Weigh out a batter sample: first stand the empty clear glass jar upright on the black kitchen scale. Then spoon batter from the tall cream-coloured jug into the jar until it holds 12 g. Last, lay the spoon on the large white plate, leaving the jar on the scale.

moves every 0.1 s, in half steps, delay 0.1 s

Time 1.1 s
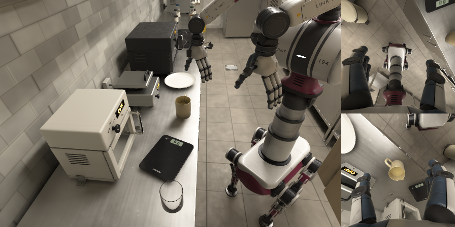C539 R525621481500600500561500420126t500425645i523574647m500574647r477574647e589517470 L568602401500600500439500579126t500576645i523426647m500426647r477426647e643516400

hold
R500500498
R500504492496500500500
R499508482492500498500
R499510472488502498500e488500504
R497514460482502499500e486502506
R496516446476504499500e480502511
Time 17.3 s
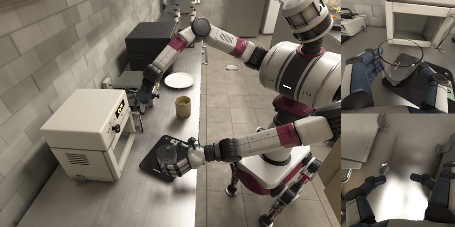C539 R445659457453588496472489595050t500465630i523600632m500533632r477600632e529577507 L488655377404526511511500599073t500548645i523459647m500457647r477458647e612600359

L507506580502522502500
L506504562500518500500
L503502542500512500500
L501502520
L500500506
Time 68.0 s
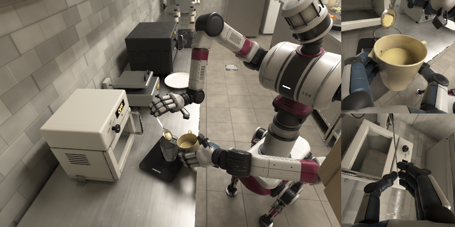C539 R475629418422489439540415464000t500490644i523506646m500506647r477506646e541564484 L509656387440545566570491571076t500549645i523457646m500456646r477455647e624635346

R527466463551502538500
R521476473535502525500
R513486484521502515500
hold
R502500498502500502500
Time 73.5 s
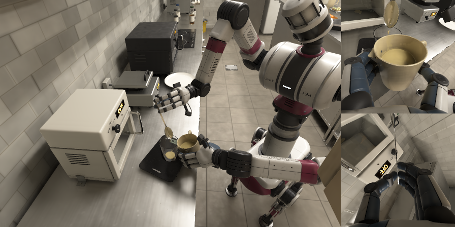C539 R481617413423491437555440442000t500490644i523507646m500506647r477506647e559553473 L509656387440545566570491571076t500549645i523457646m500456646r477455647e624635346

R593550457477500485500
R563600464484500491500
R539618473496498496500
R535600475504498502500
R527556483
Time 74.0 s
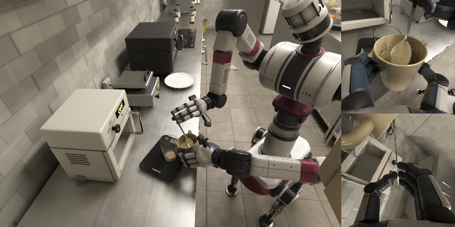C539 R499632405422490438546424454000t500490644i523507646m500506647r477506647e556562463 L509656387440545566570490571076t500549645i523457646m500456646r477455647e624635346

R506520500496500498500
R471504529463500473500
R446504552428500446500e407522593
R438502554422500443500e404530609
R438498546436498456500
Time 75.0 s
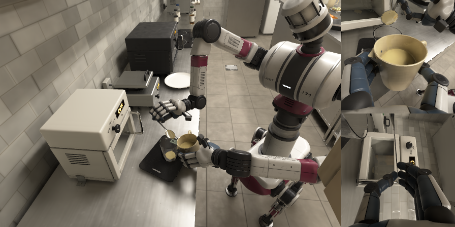C539 R474636420419488442522403489000t500490644i523507646m500506647r477506647e537570483 L509656387440545566570491571076t500549645i523457646m500456646r477455647e624635346

R529440463576502555500
R531456459566502548500
R529464463549502536500
R521476473533502525500
R513488484521502515500
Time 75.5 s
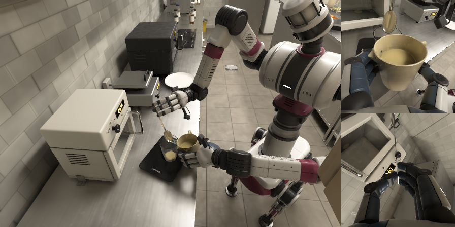C539 R480622411424492436557443440000t500490644i523507646m500506647r477506647e559557466 L509656387440545566570491571076t500549645i523457646m500456646r477455647e624635346

R506496492
R502498498502500502500
hold
hold
hold
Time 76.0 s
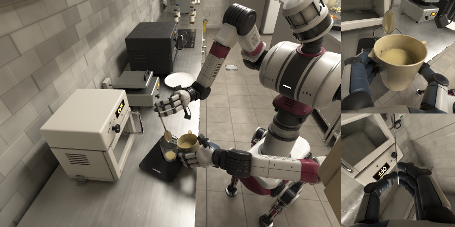C539 R482620409424492435560454435000t500490644i523507646m500506647r477506647e563556462 L509656387440545566570491571076t500549645i523457646m500456646r477455647e624635346

hold
R495478520482500487500
R499460532463500473500
R544466510461500471500e504466554
R591492475469498477500
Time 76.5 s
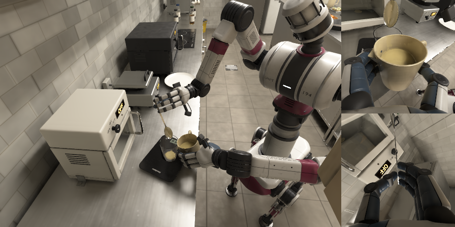C539 R481617413423491437555440442000t500490644i523507646m500506647r477506647e562553468 L509656387440545566570491571076t500549645i523457646m500456646r477455647e624635346

R591550459479498485500
R563600464486500491500
R541618471494500496500
R535600475502500504500
R527556483
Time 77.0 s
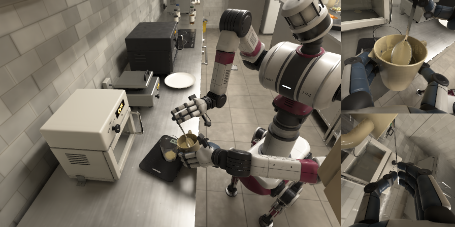C539 R499632405422490438546424454000t500490644i523507646m500506647r477506647e559561460 L509656387440545566570491571076t500549645i523457646m500456646r477455647e624635346

R506520500496500496500
R471504529463498471500
R446506552430498446500
R440504554422500443500i500496499r500492496
R440496544436500456500
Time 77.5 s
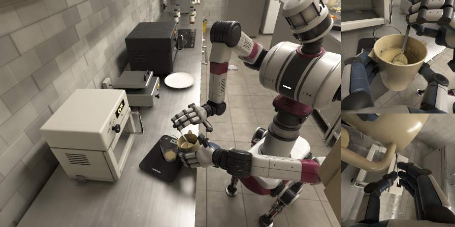C539 R497640408420489440531408475000t500490644i523507646m500506647r477506647e548569463 L509656387440545566570491571076t500549645i523457646m500456646r477455647e624635346

R411490543473500481500
R388484548508500506500
R417462533541500529500
R472440505564500546500e555446474
R513432478574500555500
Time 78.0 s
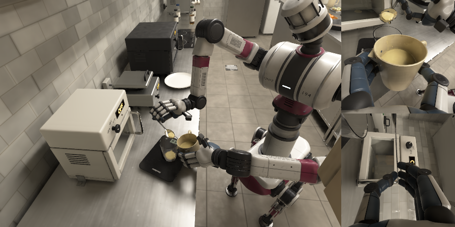C539 R474636420419489442521403489000t500490644i523507647m500506647r477505646e539569478 L509656387440545566570491571076t500549645i523457646m500456646r477455647e624635346

R529442465574500555500
R531456459564502546500
R529464461551502536500
R523476473535502525500
R513488484521500515500
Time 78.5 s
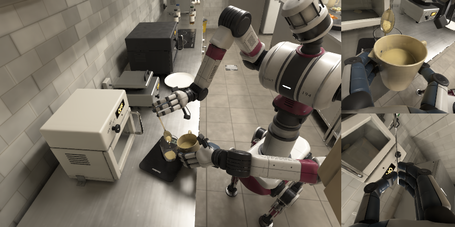C539 R480622411424492436556443440000t500490644i523507647m500506647r477505646e561558462 L509656387440545566570491571076t500549645i523457646m500456646r477455647e624635346

R504496494508500508500
Ri500494498r500493497
R502498500
hold
hold
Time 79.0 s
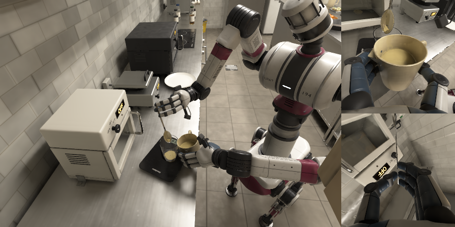C539 R482620409424492435560454435000t500490644i523507647m500506647r477505646e566557459 L509656387440545566570491571076t500549645i523457646m500456646r477455647e624635346

hold
hold
hold
hold
hold
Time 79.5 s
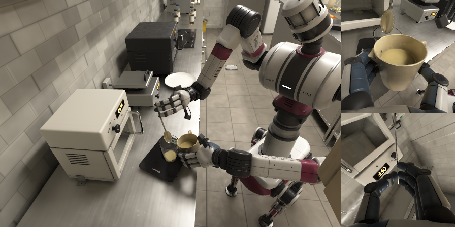C539 R482620409424492435560453435000t500490644i523507647m500506647r477505646e566557458 L509656387440545566570491571076t500549645i523457646m500456646r477455647e624635346

hold
hold
R495478520482500487500
R499460534465500473500
R544466510463500471500
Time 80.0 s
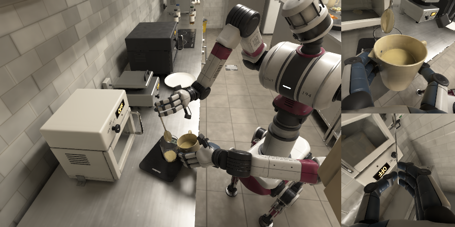C539 R481619410424492436558448437000t500490644i523507647m500506647r477505646e565556461 L509656387440545566570491571076t500549645i523457646m500456646r477455647e624635346

R591494473469500479500
R591550457477500485500
R563602464484500489500
R541618473494500496500e456582434
R535598475504498504500e460576449
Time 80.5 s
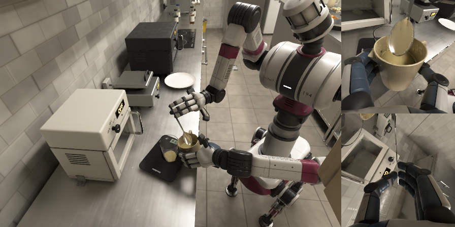C539 R497625406422490438546424454000t500490644i523507647m500506647r477505647e565557459 L510656387440545566570491571076t500549645i523457646m500456646r477455647e624635346

R525554485e477546473
R504520500496500496500e480516501
R473506527463500471500
R448504550428498448500
R438502554422498443500
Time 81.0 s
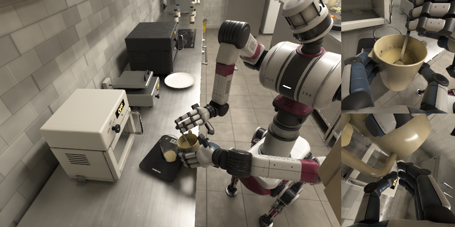C539 R500639405421490439541417461000t500490644i523507647m500506647r477505647e555568456 L510656387440545566570491571076t500549645i523457646m500456646r477455647e624635346

R438496546436500454500
R414492545473500481500
R388486548508500506500t500510496i500494497r500494497
R417462531541500529500
R470440507564500546500
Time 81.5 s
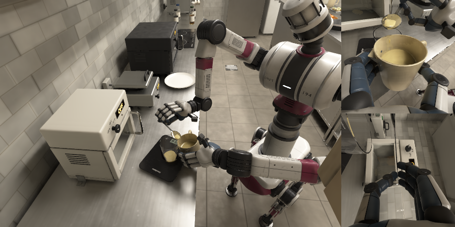C539 R478638418419488443515401498000t500490644i523507647m500506647r477505647e539571477 L509656387440545566570491571076t500549645i523457646m500456646r477455647e624635346

R513430478574500555500
R529440463574500555500e594454431
R531456459564502548500e582466445
R529466463549502536500e570478455
R523478473533502525500e553486466
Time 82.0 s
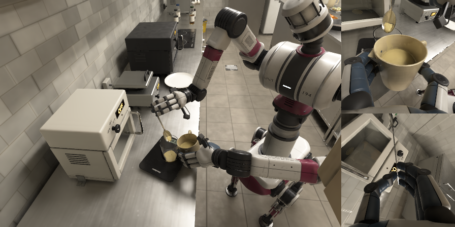C539 R478624413423491436553435445000t500490645i523506646m500506647r477506647e558559464 L509656387440545566570491571076t500549645i523457646m500456646r477455647e624635346

R513486484521502515500
R506496494510500508500
hold
hold
R500498500
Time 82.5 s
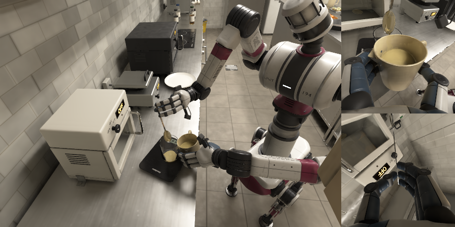C539 R482621409424493435560454435000t500490645i523506646m500506647r477506647e566557459 L509656387440545566570491571076t500549645i523457646m500456646r477455647e624635346

hold
hold
hold
R497478520482500487500
R499460534463500473500
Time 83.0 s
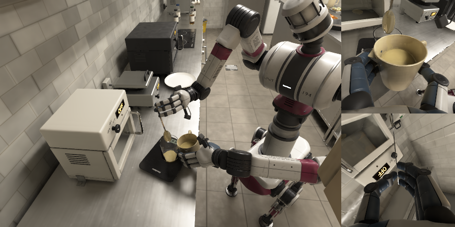C539 R482621409424492435560454435000t500490645i523506646m500506647r477506647e566557459 L509656387440545566570491571076t500549645i523457646m500456646r477455647e624635346

R544466510461500471500
R591494473469500477500
R591550457479500485500
R563600464486500489500
R541618473494500496500
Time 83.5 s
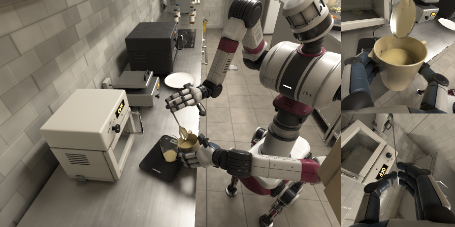C539 R495619408422490438548426452000t500490645i523506646m500506647r477506647e568553463 L510655386440545566570491571076t500549645i523457646m500456646r477455647e624634346

R535598475502498504500e462580445
R525556483e473546475
R504520502496500496500e478516503
R471504529463500471500e442510546
R448502550430500448500
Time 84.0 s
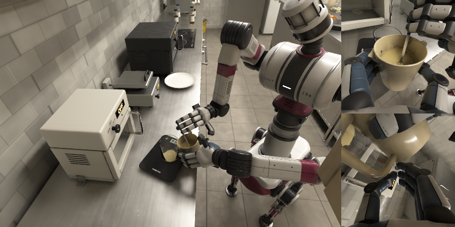C539 R502639403422490438546424454000t500490645i523506646m500506647r477506647e559568453 L509656387440545566570491571076t500549645i523457646m500456646r477455647e624635346

R438504554422500443500
R438498546436498454500t500511495i500496498
R414492545471498481500
R388484548508500508500
R417462531541500531500
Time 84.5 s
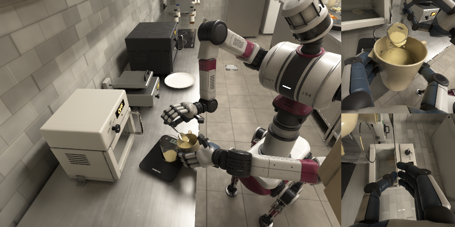C539 R485639416418488444513401502000t500490645i523506646m500506647r477506647e539571475 L510656387440545566570491571076t500549645i523457646m500456646r477455647e624635346

R472440505564500546500
R513430478574500553500
R529440463574502553500e596452431
R531456459564502548500e582466445
R529466463551502538500e570478455
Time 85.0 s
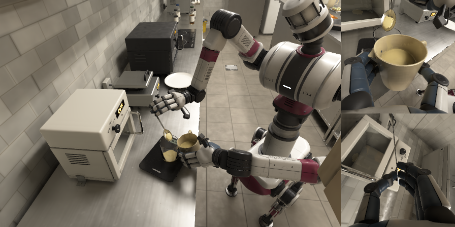C539 R477626415423490437547425454000t500490645i523506646m500506647r477506647e554560467 L509656387440545566570491571076t500549645i523457646m500456646r477455647e624635346

R521478473535502525500
R513486484521502515500
R506494494
R502498498502500502500
hold
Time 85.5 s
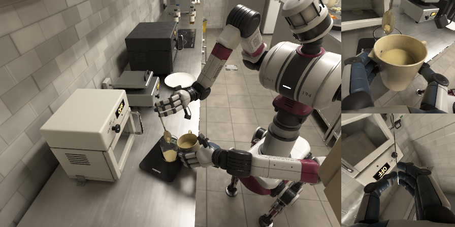C539 R482621409424493436560453435000t500490645i523506646m500506647r477506646e566557459 L509656387440545566570491571076t500549645i523457646m500456646r477455647e624635346

hold
hold
hold
R495478520482500487500
R499460534463500473500
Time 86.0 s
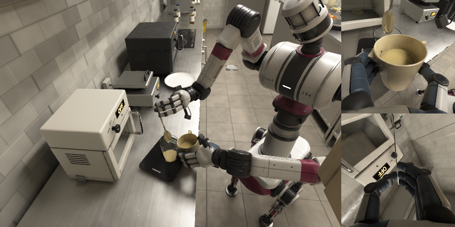C539 R482621409424493436560454435000t500490645i523506646m500506647r477506646e566557458 L509656387440545566570491571076t500549645i523457646m500456646r477455647e624635346

R544466512461500471500
R591494475469498477500
R591550457477498485500
R561602464486500491500
R541618471496500496500
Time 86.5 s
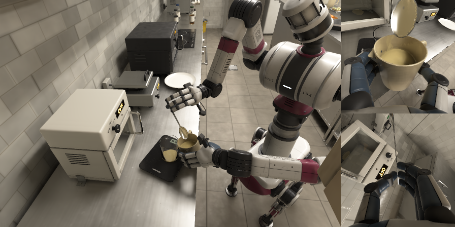C539 R495619408422490438548426452000t500490645i523506646m500506647r477506646e568553464 L510655386440545566570491571076t500549645i523457646m500456646r477455647e624635346

R535598475504500502500e464576447
R525556483504500504500e471548475
R504520502496500498500
R473506527461498471500
R448504550428498447500
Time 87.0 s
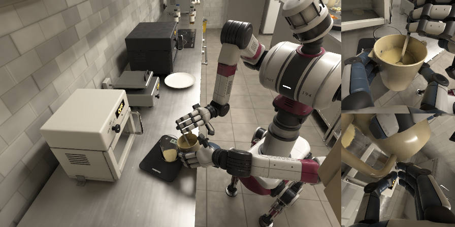C539 R502639403422490438546425454000t500490645i523506646m500506647r477506646e559567453 L509656387440545566570491571076t500549645i523457646m500456646r477455647e624634346

R438504554422500443500
R438496546438500456500
R414490545473498481500
R388484548508498506500
R417464531541500531500
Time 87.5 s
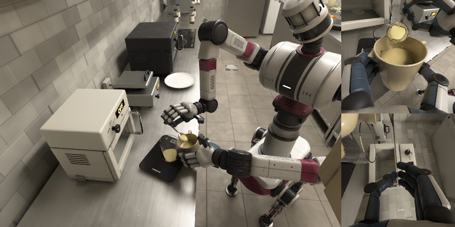C539 R485639416418489444513401501000t500490645i523506646m500506647r477506646e540571475 L510656387440545566570491571076t500549645i523457646m500456646r477455647e624635346

R472440505564500546500
R513430478574500553500
R529440465574502555500e594454431
R531456459564502548500e582468443
R527466461549502538500e568478456
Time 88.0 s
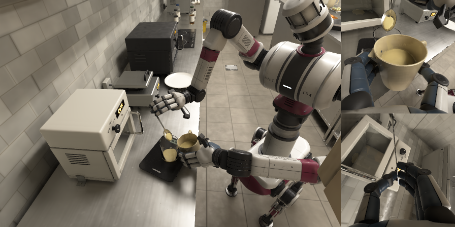C539 R477626416423490437548426453000t500490645i523506646m500506647r477506646e554560466 L510656387440545566570491571076t500549645i523457646m500456646r477455647e624634346

R521478473533502525500
R513486484521502515500
R506496494
R502498498502500502500
R502500500
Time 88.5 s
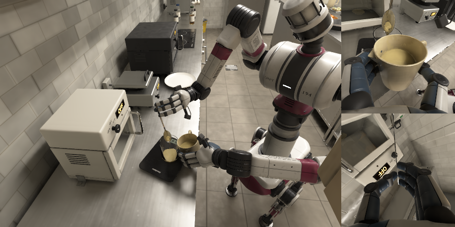C539 R481620409424492436560453435000t500490645i523506646m500506647r477506646e566557458 L509656387440545566570491571076t500549645i523457646m500456646r477455647e624634346

hold
hold
hold
hold
hold
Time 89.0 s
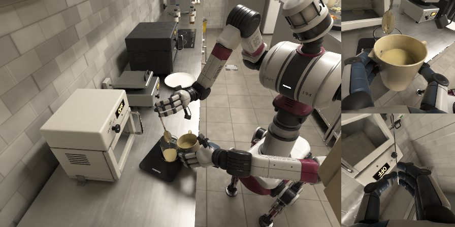C539 R482621409424492436560453435000t500490645i523506646m500506647r477506646e566557458 L509656387440545566570491571076t500549645i523457646m500456646r477455647e624634346

hold
hold
hold
hold
Rt500512494
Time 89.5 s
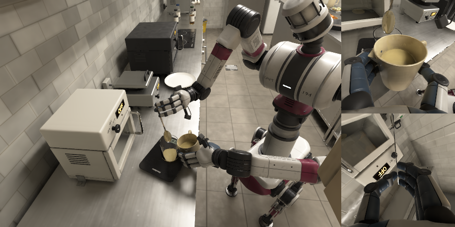C539 R482621409424492436560453435000t500490645i523506646m500506647r477506646e566557458 L509656387440545566570491571076t500549645i523457646m500456646r477455647e624634346

hold
hold
hold
hold
hold
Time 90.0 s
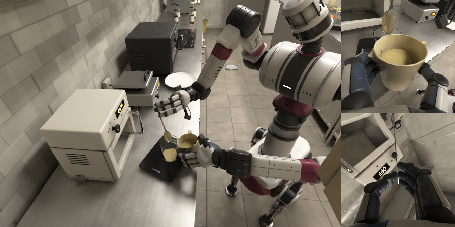C539 R482621409424492436560453435000t500490644i523507646m500506647r477506646e566557458 L509656387440545566570491571076t500549645i523457646m500456646r477455647e624634346

hold
hold
hold
hold
hold
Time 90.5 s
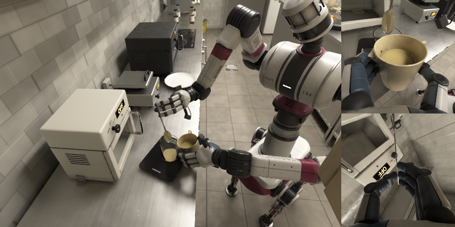C539 R482621409424492436560453435000t500490644i523507646m500506647r477506646e566557458 L509656387440545566570491571076t500549645i523457646m500456646r477455647e624634346

R495478520482500487500
R499460534465500473500
R544464512463500471500
R591492473469498479500
R591550457477500485500
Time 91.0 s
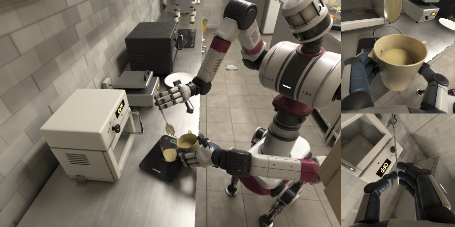C539 R484615413423491437552434446000t500490644i523506646m500506647r477506646e566551467 L509656387440545566570491571076t500549645i523457646m500456646r477455647e624634346

R561602464484500489500
R541618473494500496500
R535598475504498504500e464576447
R525556483e473548475
R504520500496500496500e478520501
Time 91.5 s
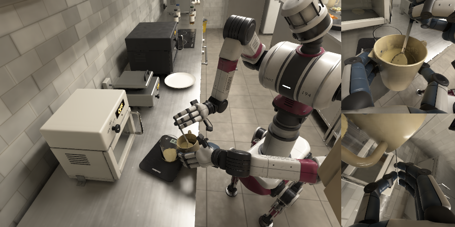C539 R501636403422490438547425453000t500490644i523507646m500506647r477506646e562565453 L509656387440545566570491571076t500549645i523457646m500456646r477455647e624635346

R473504529461500471500e442506546
R448504552428500448500
R438504554422500443500
R438498544438498454500
R413490543473498481500
